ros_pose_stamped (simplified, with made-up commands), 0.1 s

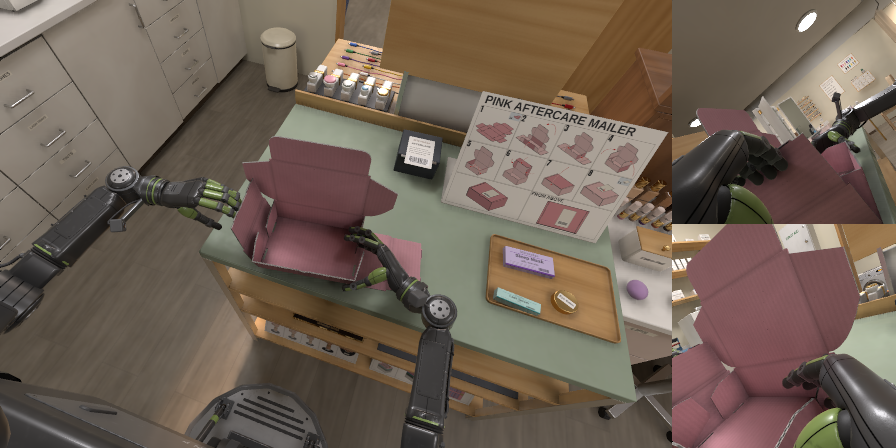R 489 -121 912, -12 91 -39, 93 24 28, 96, tips 15 -14 122, 21 100 125, 6 125 121, -2 110 119, -28 96 106. L 470 170 957, 12 -75 -65, -11 64 -76, 73, tips 15 -2 124, 21 -91 125, 4 -90 125, -13 -91 122, -27 -93 108. Base. Camera 146 -167 1580, 54 13 -83, 32 -95 5
right_pose: {position: {x: 0.4893, y: -0.1208, z: 0.9122}, orientation: {x: -0.446, y: -0.703, z: -0.424, w: 0.357}}
right_gripper: {position: 0.0960}
right_thumb: {thumb_x: 0.0149, thumb_y: -0.0141, thumb_z: 0.1219}
right_index: {index_x: 0.0207, index_y: 0.0999, index_z: 0.1255}
right_middle: {middle_x: 0.0057, middle_y: 0.1246, middle_z: 0.1211}
right_ring: {ring_x: -0.0020, ring_y: 0.1101, ring_z: 0.1189}
right_little: {little_x: -0.0277, little_y: 0.0958, little_z: 0.1065}
left_pose: {position: {x: 0.4696, y: 0.1699, z: 0.9570}, orientation: {x: -0.073, y: 0.906, z: -0.415, w: 0.031}}
left_gripper: {position: 0.0732}
left_thumb: {thumb_x: 0.0152, thumb_y: -0.0023, thumb_z: 0.1241}
left_index: {index_x: 0.0209, index_y: -0.0908, index_z: 0.1249}
left_middle: {middle_x: 0.0039, middle_y: -0.0903, middle_z: 0.1255}
left_ring: {ring_x: -0.0127, ring_y: -0.0914, ring_z: 0.1217}
left_little: {little_x: -0.0273, little_y: -0.0931, little_z: 0.1078}
base: {forward: 0.0000, left: 0.0000, turn_left: 0.000}

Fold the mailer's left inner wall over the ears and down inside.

right_pose: {position: {x: 0.4896, y: -0.1208, z: 0.9014}, orientation: {x: -0.459, y: -0.693, z: -0.410, w: 0.376}}
right_thumb: {thumb_x: 0.0169, thumb_y: -0.0051, thumb_z: 0.1239}
right_index: {index_x: 0.0207, index_y: 0.1000, index_z: 0.1255}
right_middle: {middle_x: 0.0043, middle_y: 0.1245, middle_z: 0.1211}
right_ring: {ring_x: -0.0058, ring_y: 0.1079, ring_z: 0.1203}
right_little: {little_x: -0.0276, little_y: 0.0957, little_z: 0.1065}
left_pose: {position: {x: 0.4708, y: 0.1697, z: 0.9564}, orientation: {x: -0.073, y: 0.907, z: -0.415, w: 0.030}}
left_gripper: {position: 0.0735}
left_thumb: {thumb_x: 0.0150, thumb_y: -0.0026, thumb_z: 0.1241}
left_index: {index_x: 0.0209, index_y: -0.0911, index_z: 0.1248}
left_middle: {middle_x: 0.0039, middle_y: -0.0906, middle_z: 0.1255}
left_ring: {ring_x: -0.0126, ring_y: -0.0916, ring_z: 0.1217}
left_little: {little_x: -0.0272, little_y: -0.0932, little_z: 0.1078}
base: {forward: 0.0000, left: -0.0001, turn_left: 0.000}
